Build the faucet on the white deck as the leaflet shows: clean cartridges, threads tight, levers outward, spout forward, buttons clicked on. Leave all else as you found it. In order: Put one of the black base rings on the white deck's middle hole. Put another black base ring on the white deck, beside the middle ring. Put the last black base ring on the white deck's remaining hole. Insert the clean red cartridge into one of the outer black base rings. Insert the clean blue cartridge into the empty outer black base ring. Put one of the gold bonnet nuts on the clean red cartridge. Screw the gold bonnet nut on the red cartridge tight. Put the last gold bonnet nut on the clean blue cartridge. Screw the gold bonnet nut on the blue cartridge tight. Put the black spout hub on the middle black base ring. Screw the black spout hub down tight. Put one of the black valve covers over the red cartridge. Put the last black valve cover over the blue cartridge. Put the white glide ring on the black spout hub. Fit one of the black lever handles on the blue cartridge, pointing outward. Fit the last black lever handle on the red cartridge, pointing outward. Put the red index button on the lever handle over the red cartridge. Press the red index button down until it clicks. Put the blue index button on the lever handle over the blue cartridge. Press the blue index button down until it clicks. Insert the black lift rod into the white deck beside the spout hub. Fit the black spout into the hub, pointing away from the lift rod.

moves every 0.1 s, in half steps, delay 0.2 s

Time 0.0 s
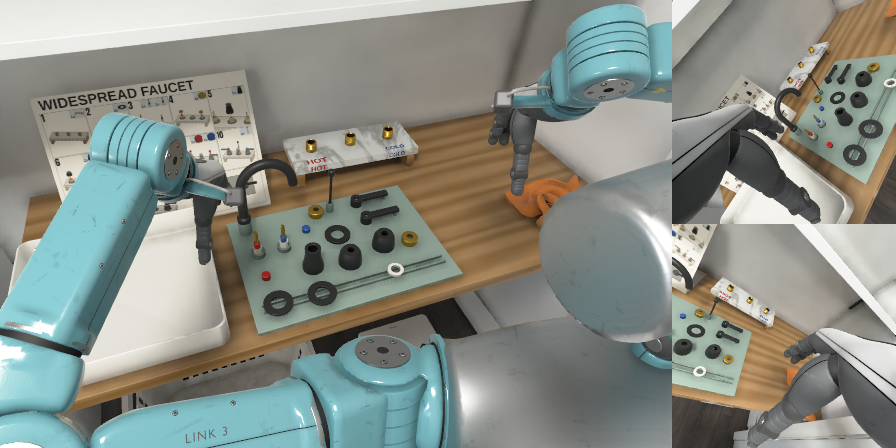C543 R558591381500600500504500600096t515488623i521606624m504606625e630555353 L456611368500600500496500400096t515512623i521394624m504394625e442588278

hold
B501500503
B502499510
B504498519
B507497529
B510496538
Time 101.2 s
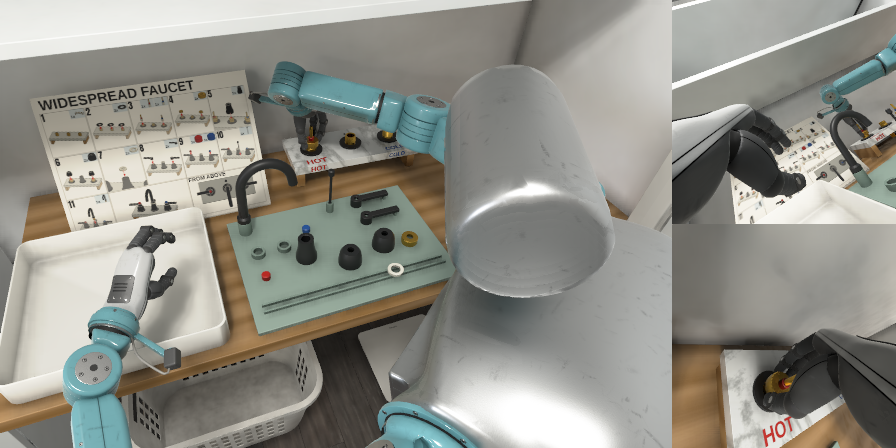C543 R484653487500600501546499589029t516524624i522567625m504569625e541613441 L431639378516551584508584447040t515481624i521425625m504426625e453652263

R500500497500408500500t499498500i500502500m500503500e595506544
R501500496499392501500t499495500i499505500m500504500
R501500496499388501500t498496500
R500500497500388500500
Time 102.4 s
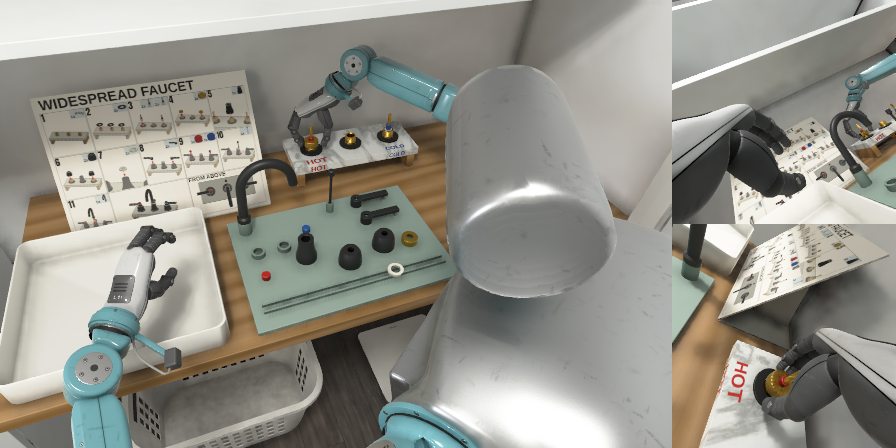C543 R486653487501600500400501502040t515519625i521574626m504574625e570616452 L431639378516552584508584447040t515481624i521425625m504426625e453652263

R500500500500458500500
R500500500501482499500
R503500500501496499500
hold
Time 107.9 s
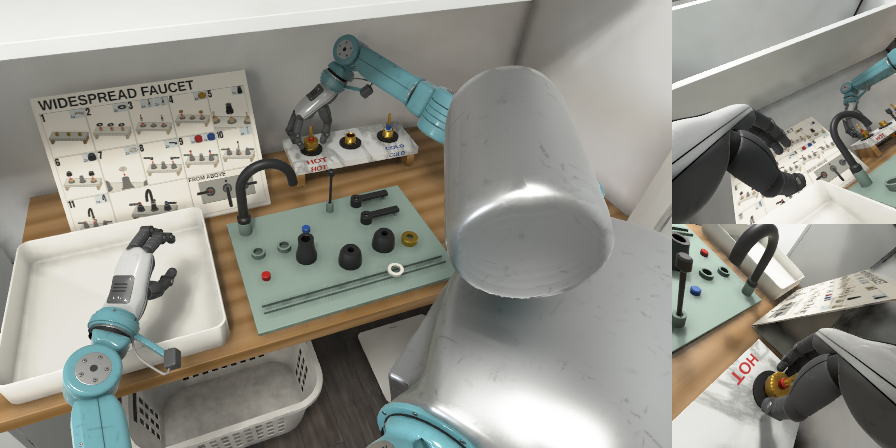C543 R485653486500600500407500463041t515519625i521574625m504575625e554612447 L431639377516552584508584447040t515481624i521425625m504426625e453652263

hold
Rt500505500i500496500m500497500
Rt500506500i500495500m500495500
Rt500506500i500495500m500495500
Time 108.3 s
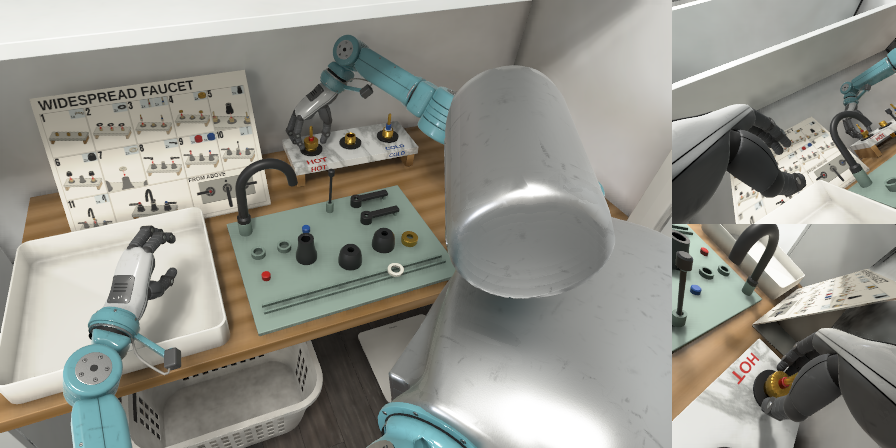C543 R486653487500600500407500463041t515519625i521574625m504575625e554613447 L431639378516551584508584447040t515481624i521425625m504426625e453652263

Rt500505500i500495500m500495500
Rt500502500i500499500m500499500
Rt500508498i500495499m500497499
Rt501517495i500489497m500495498
Rt502522493i499485495m500492497
R500500500500504500500i499486496
R500498500500520500500t502521494i499485496m500491498
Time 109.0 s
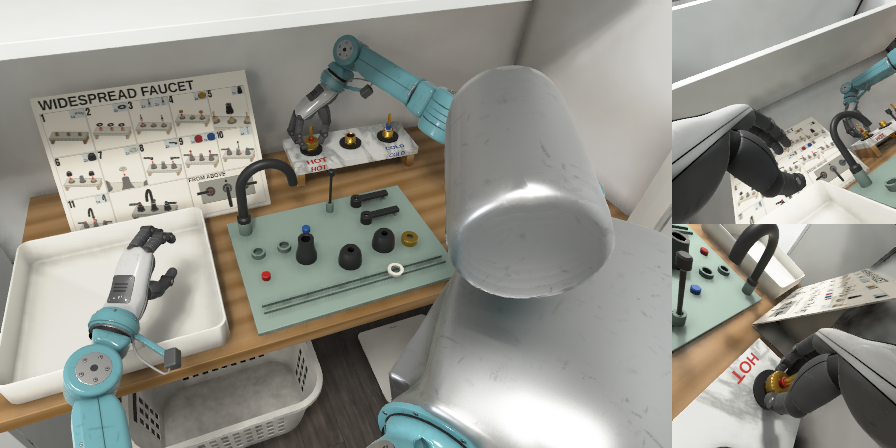C543 R486653487500600500407500463028t515526624i521569626m504569625e554613447 L431639378516551584508584447040t515481624i521425625m504426625e453652263

R499498501500544500500e568516521
R499500501501570501500
R500500500501588501500
R500500500500596500500
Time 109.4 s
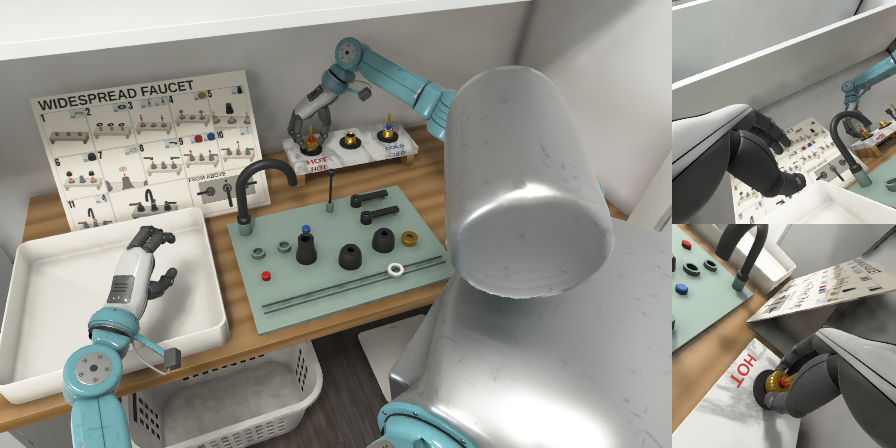C543 R485653487501600500402501478027t516526624i521568625m504568626e561615450 L431639378516551584508584447040t515481624i521425625m504426625e453652263

R497500500499598501500
R499500501500602503500e503506500
R499500501501606501500
R499500501500608500500
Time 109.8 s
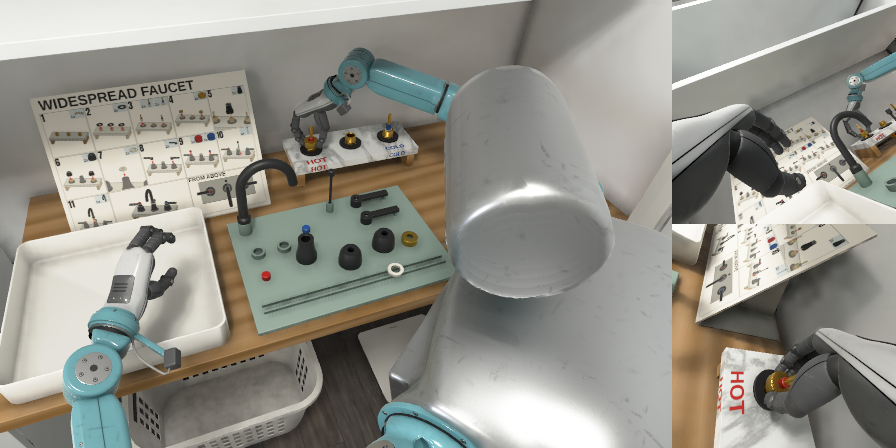C543 R485653486501600500409501542027t516526624i521568625m504568626e573616452 L431639378516551584508584447040t515481624i521425625m504426625e453652263

R497500503500608500500
R497500503500608500500e415490479
R500500503500608500500
R500500503500602500500
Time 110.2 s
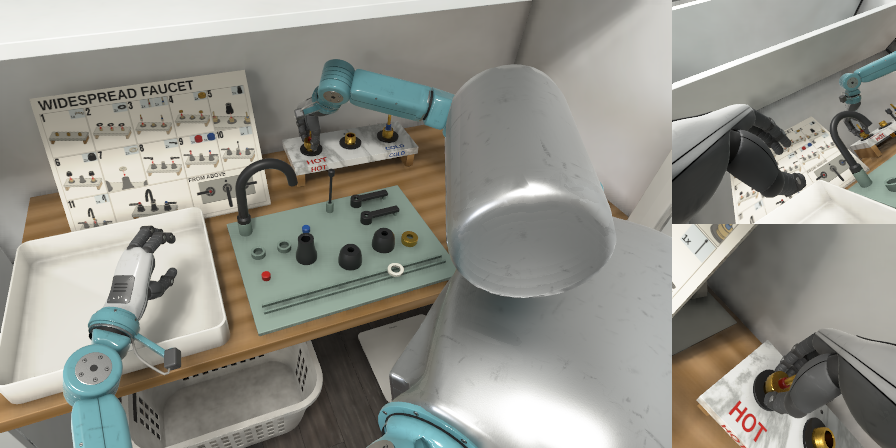C543 R485653487500600500464500593027t516526624i521568625m504568626e565617450 L431639378516552584508584447040t515481624i521425625m504426625e453652263

R500500503501594499500e403482452
R501500501501564499500
hold
R500500500500506500500
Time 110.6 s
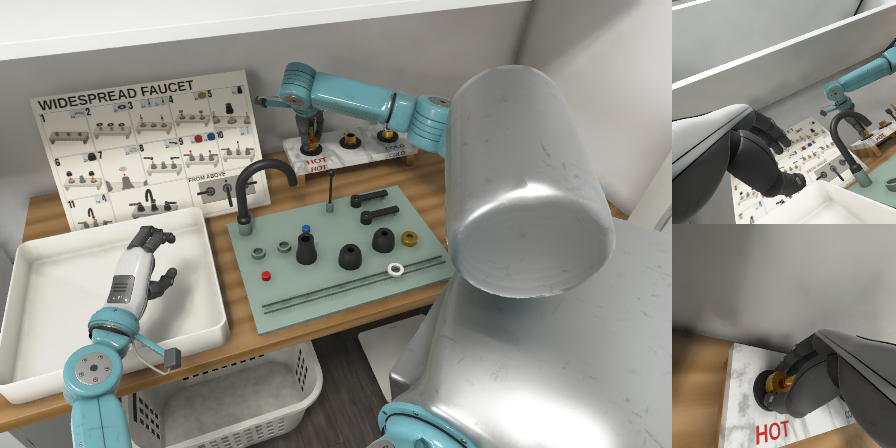C543 R484653487500600499529501596027t515526624i521567625m504568626e545614443 L431639378516552584508584447040t515481624i521425625m504426625e453652263

hold
hold
R500500500500498500500t501520494i499487496m501493497
R500500500500494500500t500509498i500494499m500497499
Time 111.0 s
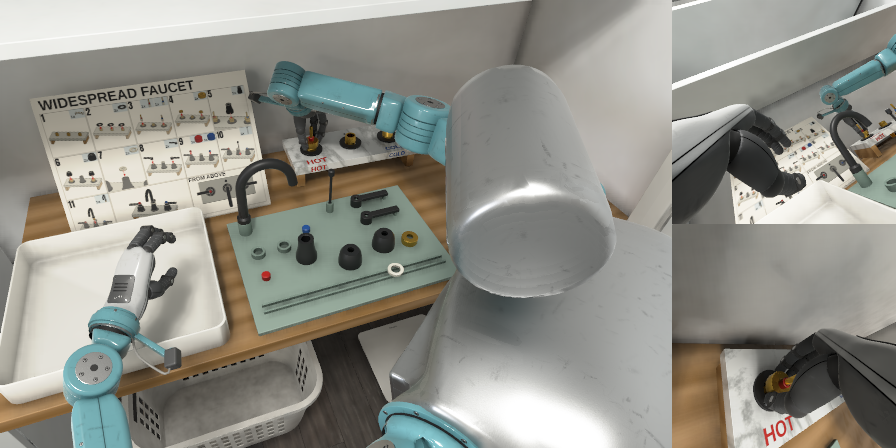C543 R484653487500600500548500588027t515526624i521567625m504568626e541613440 L431639378516552584508584447040t515481624i521425625m504426625e453652263

R500500500500484500500t500499500i500501500m500501500
R500500500500468500500
R500500500500438500500t500499500i500501500m500502500
R501500499499408501500t500498500i500502500m500502500
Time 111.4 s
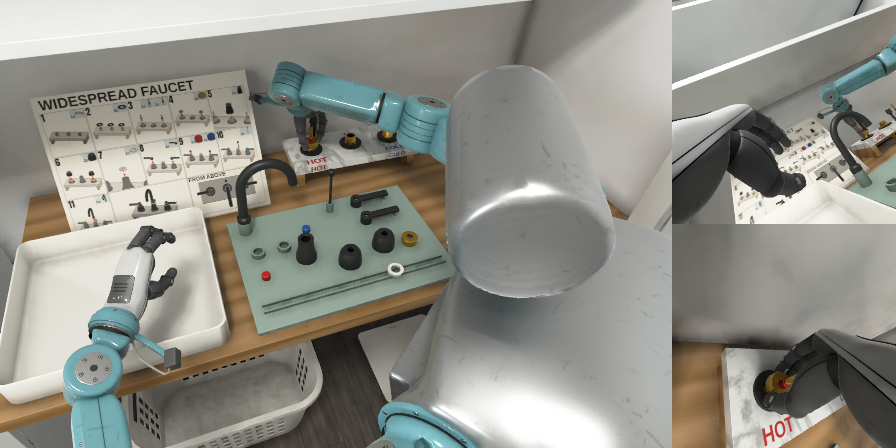C543 R484653487501600500543500590029t516525625i521568626m504569626e542613441 L431639378516551584508584447040t515481624i521425625m504426625e453652263

R503500497499394501500t499496500i500504500m500504500e604504541
R503500497500390500500t499495500i500505500m500505500
R501500496500390500500m500503500
R503500497499390501500t500499500
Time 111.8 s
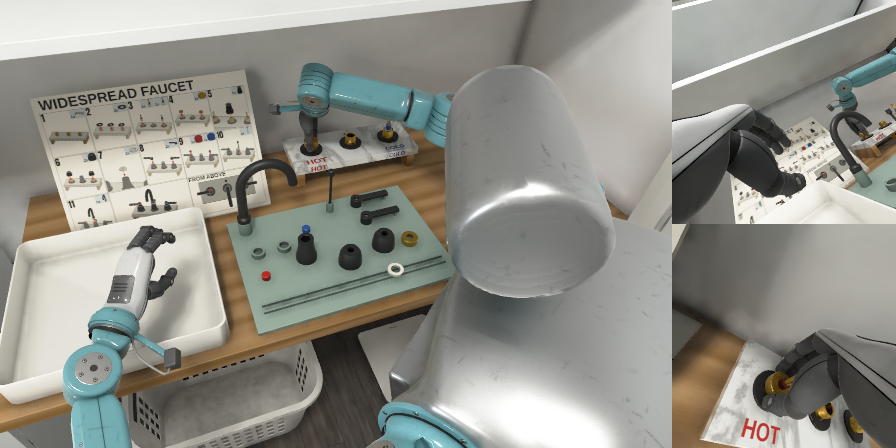C543 R485653487500600500486500599035t516522625i521571626m504572626e560615449 L431639378516551584508584447040t515481624i521425625m504426625e453652263

R503500500499394501500
R501498501499398501500
R501500501499400501500
R501500501499400501500
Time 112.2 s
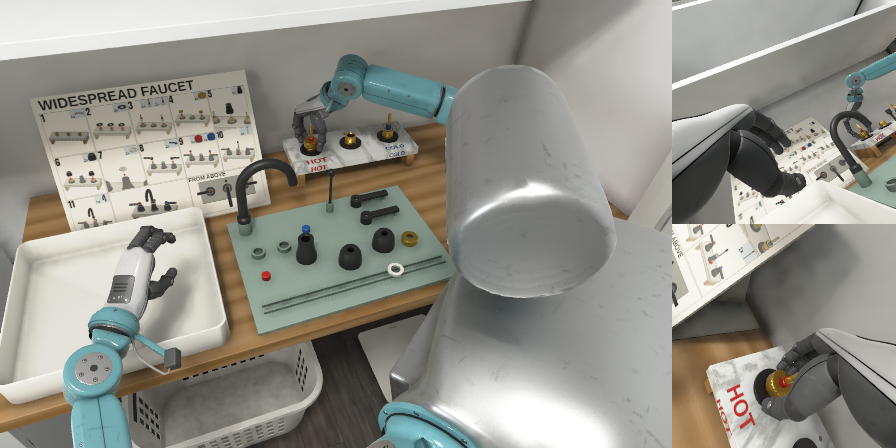C543 R485653486501600500420500560041t515519625i521575626m504575626e573616452 L431639378516551584508584447040t515481624i521425625m504426625e453652263

R501500501500408500500
R500500500500424500500
R500500500500436500500
R501500499501456501500
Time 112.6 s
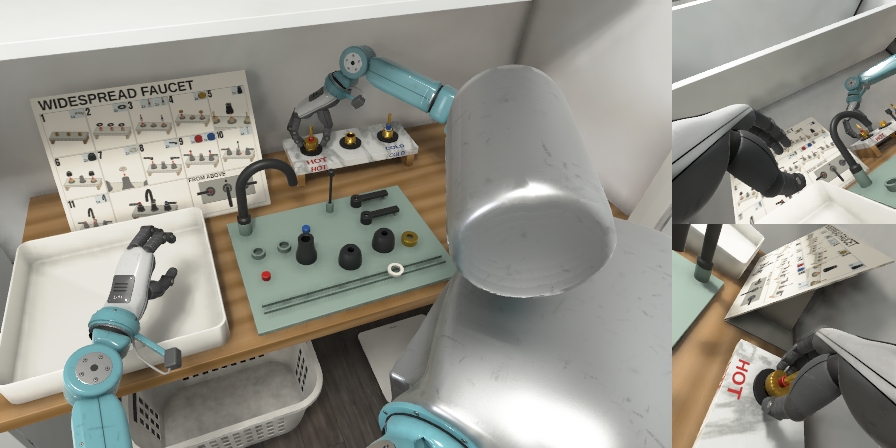C543 R486653487500600500400500495041t515519625i521575626m504575626e566617451 L431639378516552584508584447040t515481624i521425625m504426625e453652263

R501500499503480500500
R504500501501496499500
R501500501
hold
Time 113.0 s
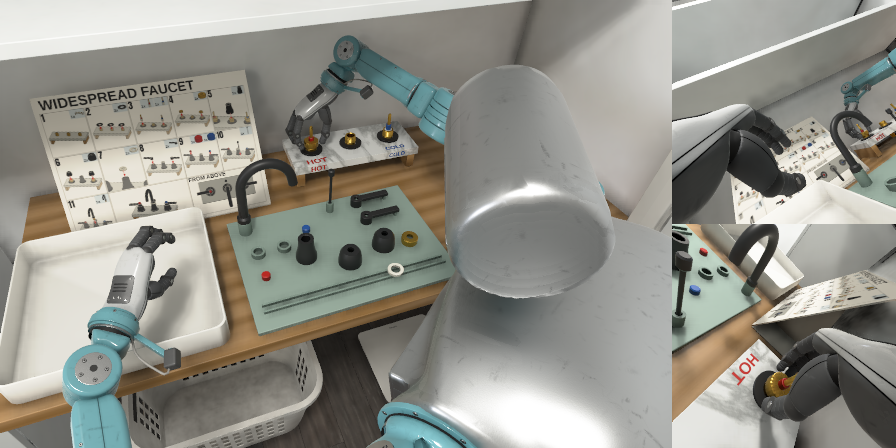C543 R485653486500600500407500463041t515519625i521575626m504575626e554613447 L431639377516552584508584447040t515481624i521425625m504426625e453652263

Rt500502500i500498500m501498500
Rt500506500i500494500m501494500
hold
Rt500505500i500494500m500494500
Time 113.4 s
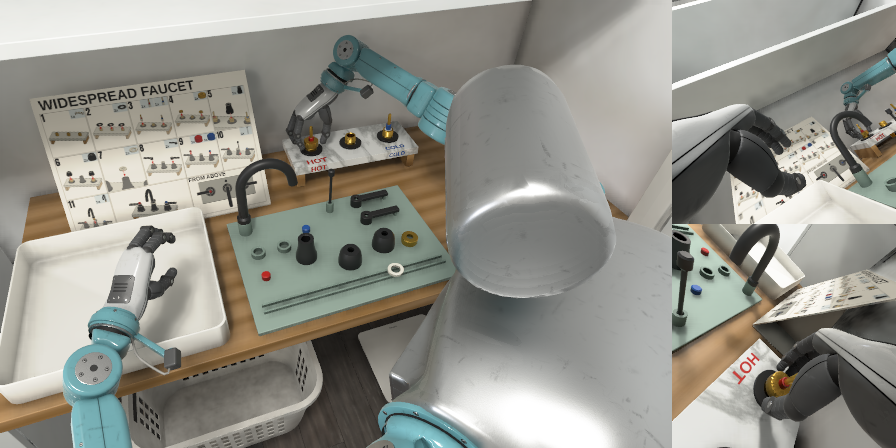C543 R486653486500600500407500463040t515520625i521574626m504574626e554613447 L431639378516551584508584447040t515481624i521425625m504426625e453652263

Rt500505500i500494500m500499500
Rt500506499i500496499m500497499
Rt501514496i499491497m500494497
Rt502522493i499486495m500491496
hold
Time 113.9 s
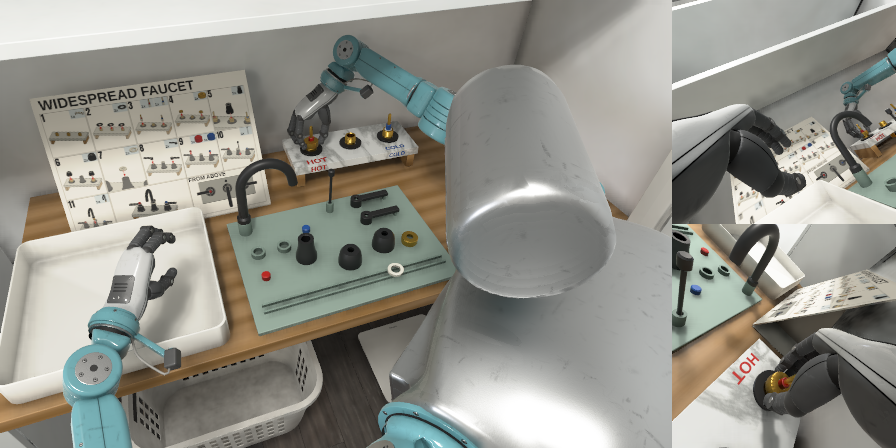C543 R486653486500600500407500463029t515525625i521568626m504570626e554613447 L431639377516551584508584447040t515481624i521425625m504426625e453652263

R500500503500514500500
R499500501500532500500
R499500501500558500500t501521494m500493498e580518523
R499500501500582500500
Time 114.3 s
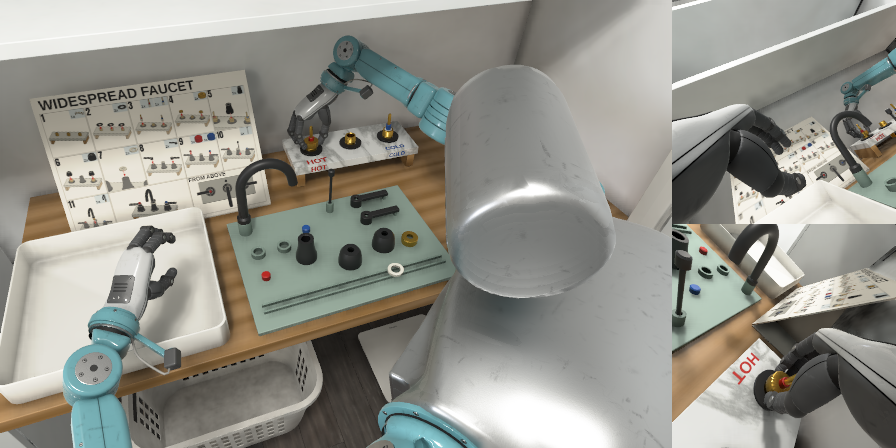C543 R486653487500600500406500466027t516526624i521567625m504568625e556614448 L431639377516551584508584447040t515481624i521425625m504426625e453652263

R500500500500596500500
R499500501501598501500
R499500501501600501500
R497500503501602501500
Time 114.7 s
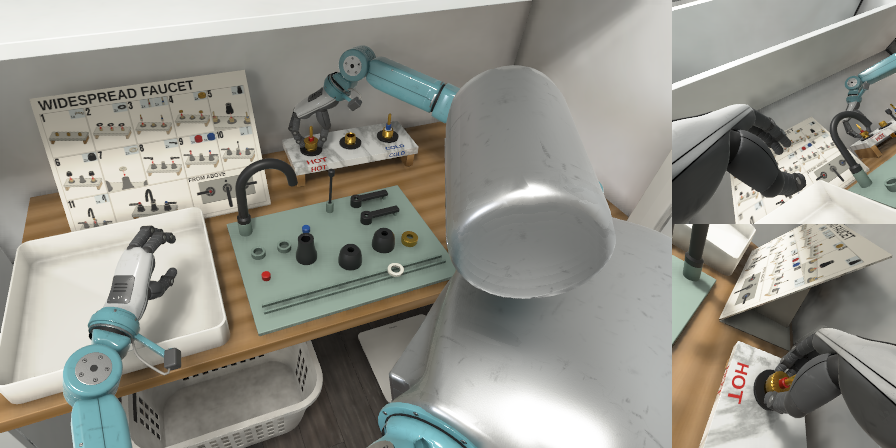C543 R485653486501600500402501518027t515526624i521567625m504569625e571616452 L431638377516551584508584447040t515481624i521425625m504426625e453652263

R499500504501600501500
R501500507500594500500
R504498507500570500500t505520494m500490497e459492492
R506498506500536500500e479492495
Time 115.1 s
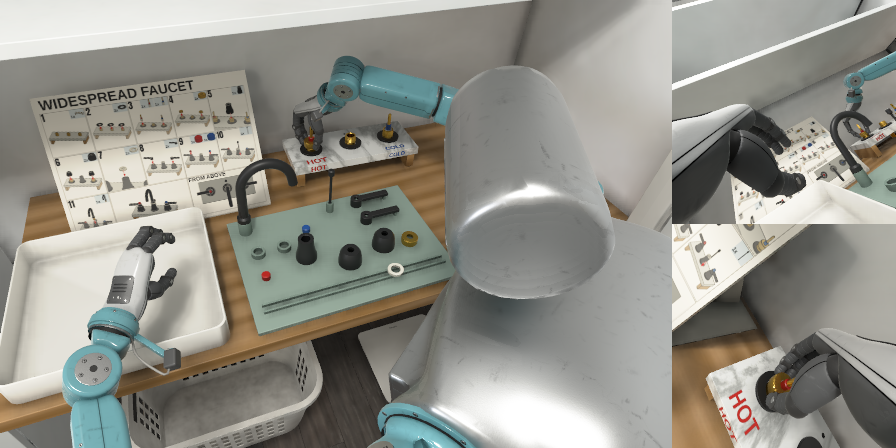C543 R484653486500600500437500578026t513527624i522565625m504570626e570616452 L431639377516551584508584447040t515481624i521425625m504426625e453652263

Ri499492498
hold
hold
Rt502510498i499496499m500494499
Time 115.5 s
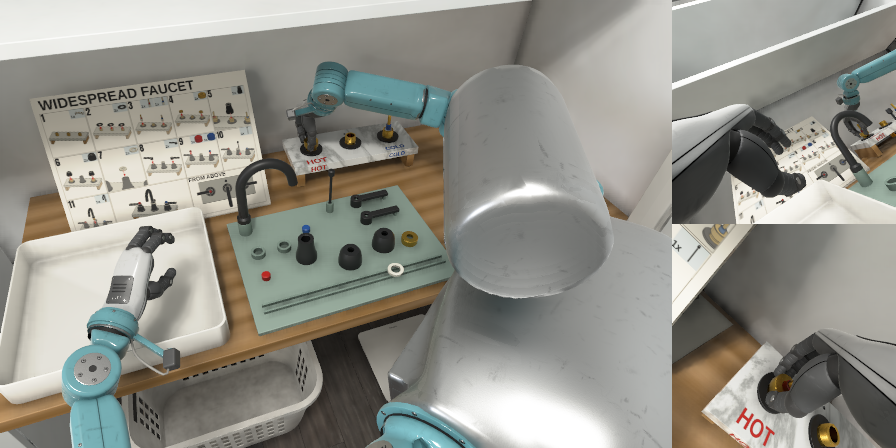C543 R483653486499600500464500593024t515528624i522563624m504571626e565615451 L430639377516551584508584447040t515481624i521425625m504426625e453652263

Rt499500500i500500499m500499500
R511500506500500497500t500499500i500501500m500501500
R508500506500496497500t500499500i500501500m500501500
R507500504500490500500t500499500i499501500m500502500
R504502501500488500500t499499500i499501500m500503500
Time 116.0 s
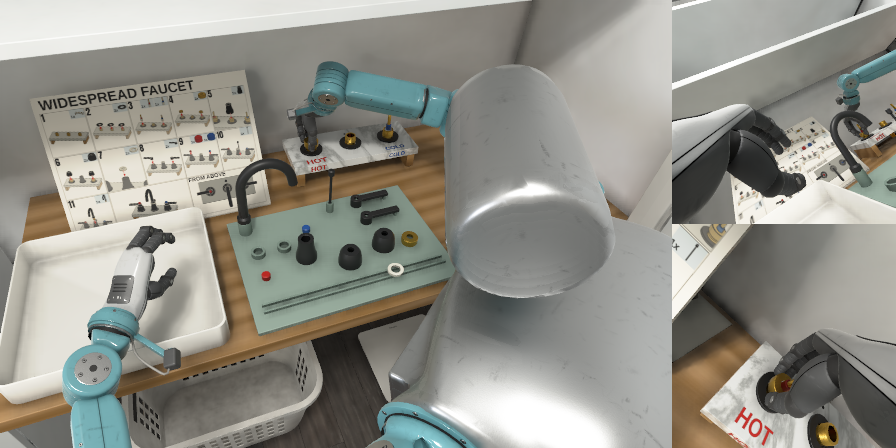C543 R484653486500600500463500593028t515526624i522566625m504571626e565615451 L431639378516551584508584447040t515481624i521425625m504426625e453652263

R504502501499490499500t498495500i499506500m500504500
R503502500499496499500t498494499i499508500m500502499
Ri499507500m500500499
Rt500498500i500503500
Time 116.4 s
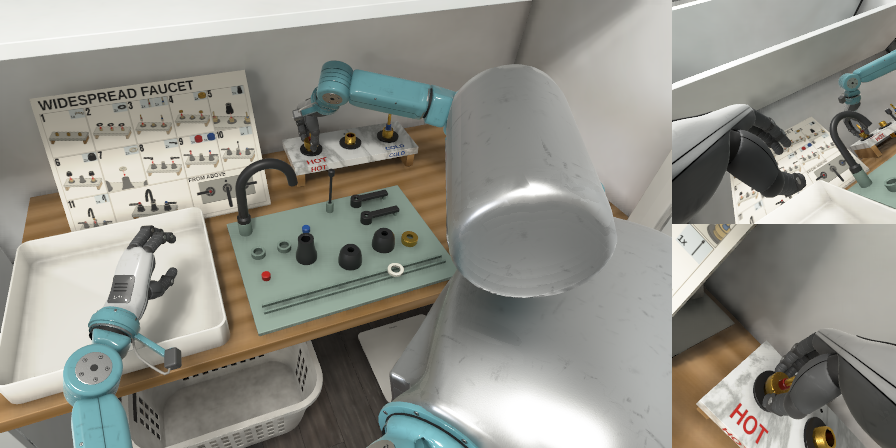C543 R484653487500600501457499590035t516522625i522569625m504575626e567615451 L431639378516551584508584447040t515481624i521425625m504426625e453652263

Rt501500500i500499500
Ri500499500
Rt500505500i500496500m500495500
Ri500496500
Ri500496500m500495500
